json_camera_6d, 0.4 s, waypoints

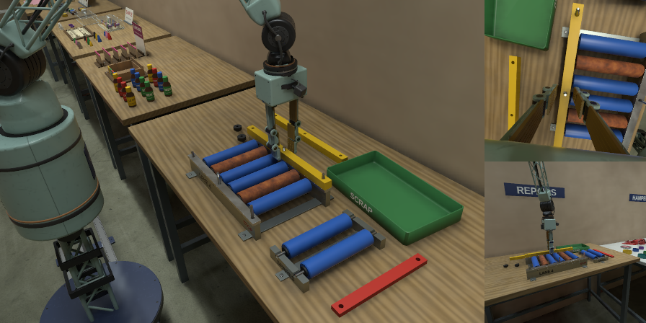R 123 -40 1207, 9 84 54, -86 34 -38, 45. Base. Camera 715, -10 -84 -54
{"arm": {"position": [0.123, -0.040, 1.207], "rotation": [0.496, 0.427, -0.756, -0.863, 0.337, -0.376], "gripper": 0.045}, "base": [0.000, 0.000, 0.000]}

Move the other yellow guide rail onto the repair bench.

{"arm": {"position": [0.123, -0.040, 1.207], "rotation": [0.495, 0.427, -0.757, -0.864, 0.337, -0.375], "gripper": 0.000}, "base": [0.000, 0.000, 0.000]}
